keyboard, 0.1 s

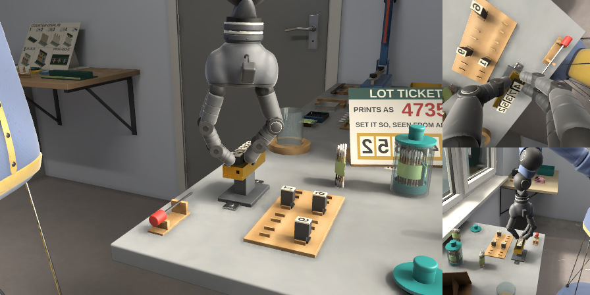R 23 216 649, -5 100 1, -100 -5 -1, 18, tips 0 -21 176, 15 15 176, -15 23 178. Camera 311, -1 31 95, 100 2 0

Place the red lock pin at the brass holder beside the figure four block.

> z5 index 0 2 1
